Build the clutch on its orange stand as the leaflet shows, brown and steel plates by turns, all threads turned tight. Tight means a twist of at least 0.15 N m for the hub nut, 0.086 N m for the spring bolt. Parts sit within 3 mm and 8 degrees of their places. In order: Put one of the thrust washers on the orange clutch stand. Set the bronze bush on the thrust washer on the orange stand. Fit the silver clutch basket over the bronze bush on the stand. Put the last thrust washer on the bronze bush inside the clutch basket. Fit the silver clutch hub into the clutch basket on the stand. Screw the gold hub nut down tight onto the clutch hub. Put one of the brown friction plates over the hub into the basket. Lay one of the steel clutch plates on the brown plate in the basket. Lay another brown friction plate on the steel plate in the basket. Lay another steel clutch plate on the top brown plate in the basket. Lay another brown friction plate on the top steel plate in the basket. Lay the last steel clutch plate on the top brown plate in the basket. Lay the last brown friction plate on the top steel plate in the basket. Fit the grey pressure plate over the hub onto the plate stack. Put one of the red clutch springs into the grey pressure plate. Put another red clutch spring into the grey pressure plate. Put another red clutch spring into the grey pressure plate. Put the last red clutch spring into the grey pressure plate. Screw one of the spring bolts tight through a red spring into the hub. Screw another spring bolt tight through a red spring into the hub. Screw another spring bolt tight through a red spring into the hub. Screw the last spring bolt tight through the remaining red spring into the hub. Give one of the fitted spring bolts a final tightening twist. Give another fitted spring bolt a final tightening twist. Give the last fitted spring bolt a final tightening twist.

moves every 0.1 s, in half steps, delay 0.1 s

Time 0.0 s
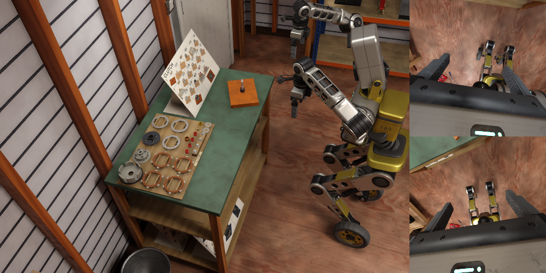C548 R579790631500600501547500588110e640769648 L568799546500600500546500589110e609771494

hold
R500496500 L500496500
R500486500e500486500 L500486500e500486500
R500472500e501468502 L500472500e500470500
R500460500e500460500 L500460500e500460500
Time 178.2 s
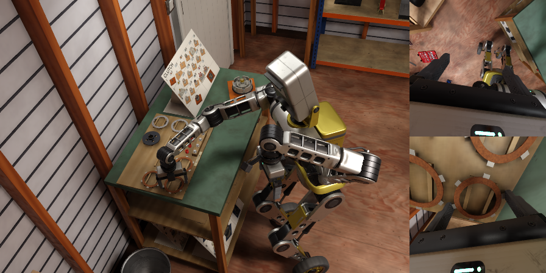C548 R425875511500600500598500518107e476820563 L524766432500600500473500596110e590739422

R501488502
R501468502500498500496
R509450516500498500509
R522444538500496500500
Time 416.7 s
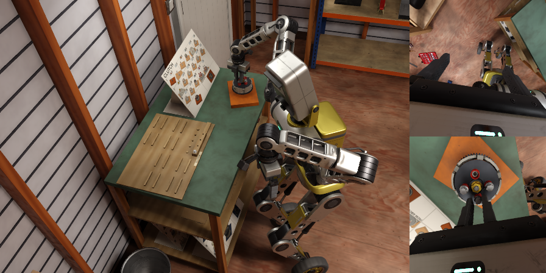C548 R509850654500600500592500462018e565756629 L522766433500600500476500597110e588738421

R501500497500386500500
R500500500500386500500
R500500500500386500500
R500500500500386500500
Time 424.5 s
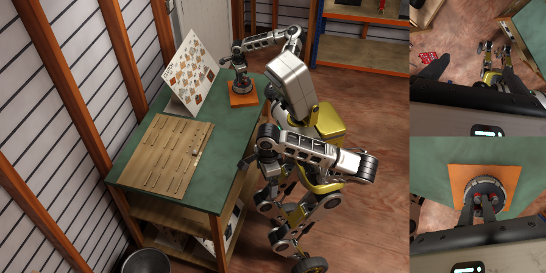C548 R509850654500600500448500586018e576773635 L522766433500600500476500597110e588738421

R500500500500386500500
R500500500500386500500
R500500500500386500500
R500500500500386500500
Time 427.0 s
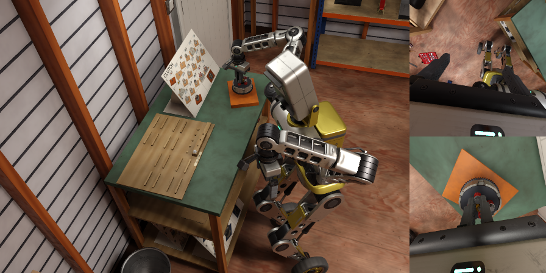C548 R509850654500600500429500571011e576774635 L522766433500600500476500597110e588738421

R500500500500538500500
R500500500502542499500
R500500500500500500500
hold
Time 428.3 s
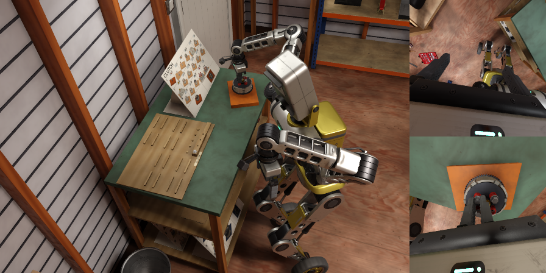C548 R509850654499600500490500599012e574770634 L522766433500600500476500597110e588738421

hold
R501500502500504500500
hold
R500500500500502500510
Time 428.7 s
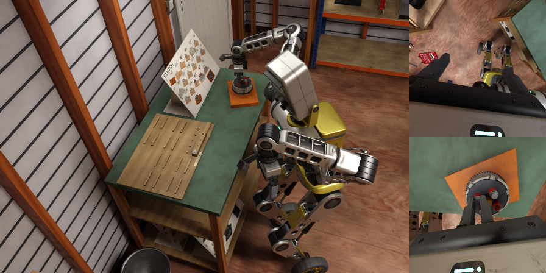C548 R509850654499600500505500600012e574769634 L522766433500600500476500597110e588738421

hold
hold
hold
R500496500500498500500
R499472498500494500500
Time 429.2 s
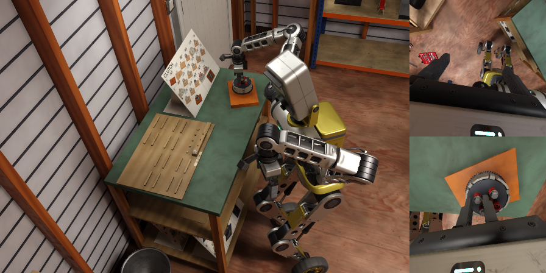C548 R509850654499600500506500600022e574769634 L522766433500600500476500597110e588738421

R494446490500488500500
R474452459499476498500
R455472431499462498500
R446494416500456500500
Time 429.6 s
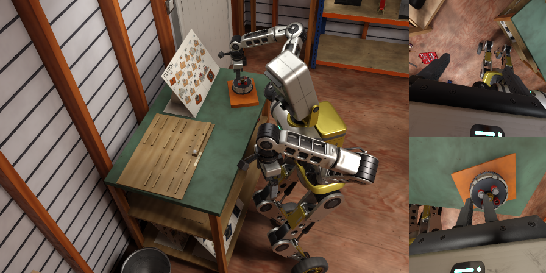C548 R506841648500600500491500600022e573768634 L522766433500600500476500597110e588738421

R443508410500456500500
R442514409500456500500
R442516409498456501500
R443516410498454501500
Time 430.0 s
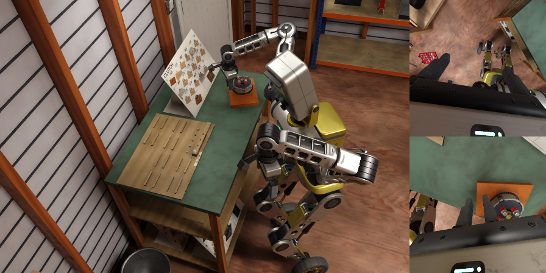C548 R494842628500600501458499591022e561771639 L522766433500600500476500597110e588738421

R443514410500454500500
R442514409499456498500e408562525
R442514409497456499500
R443514410498456501500
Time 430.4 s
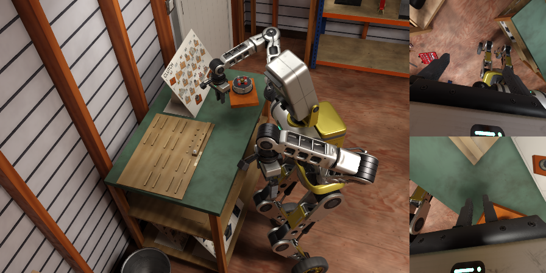C548 R481845608500600500430500571022e540784643 L522766433500600500476500597110e588738421

R443516410500456500500
R443516410500456500500
R442516409500454500500
R442514409500454500500
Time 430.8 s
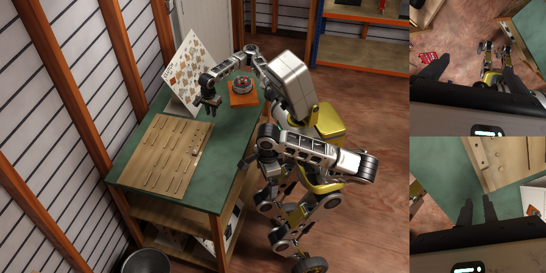C548 R469849588500600500410500544022e515808637 L522766433500600500476500597110e588738421

R444514408498456501500e403554429
R444516408498456501500e418522434
R447518413498456501500e427508434
R455528427500460500500e445514442
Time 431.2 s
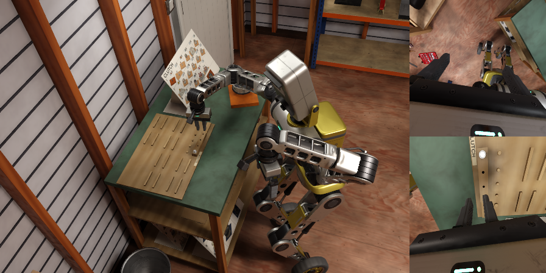C548 R457852568501600500401501511022e496816621 L522766433500600500476500597110e588738421

R464540442500466500500e462520450
R476548463498472501500
R488548479499478503500
R495540491499488503500
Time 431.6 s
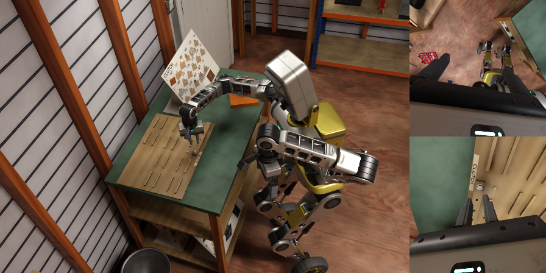C548 R450861556501600500401501486022e491820613 L522766433500600500476500597110e588738421

R498530497
R499516498
hold
hold
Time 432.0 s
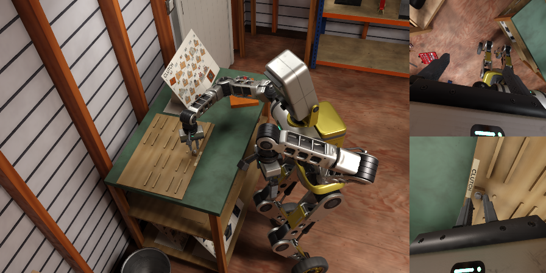C548 R449866555500600500402500483022e491822613 L522766433500600500476500597110e588738421

hold
R500510500499484498500
R500520500499470498500
R500524500500476500500
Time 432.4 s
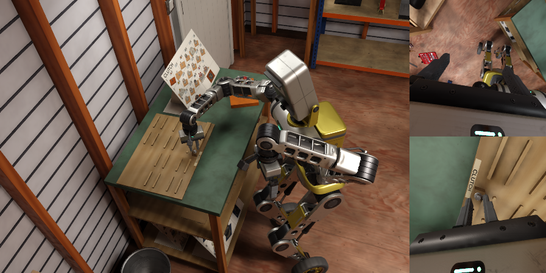C548 R449868555501600500404500471022e492822613 L522766433500600500476500597110e588738421

R500520500500486500500
R500512500
hold
hold
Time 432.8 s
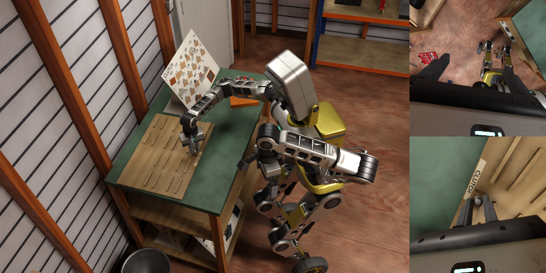C548 R449871555501600500406500466022e492823613 L522766433500600500476500597110e588738421

R500500500
R500500500500500500485
hold
hold
hold
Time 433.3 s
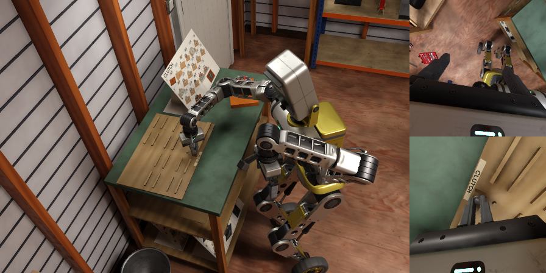C548 R449871555501600500406500466011e492823613 L522766433500600500476500597110e588738421

R500498500500500500496
R500484500
R500466500
R503448505500498500500
R510436517500496500500
